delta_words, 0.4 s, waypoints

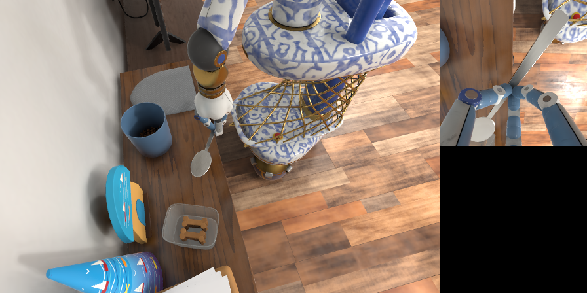R -32 539 381, 0 100 2, 96 0 -27, 0, tips 0 -11 145, 4 4 146, -6 4 146. Camera 633, -3 86 51, 100 4 0

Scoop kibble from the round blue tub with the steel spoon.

R right 21 up 38 near 4 tipaway 4 cw 17 tipright 2 open 37t500526482i468479466m533480467
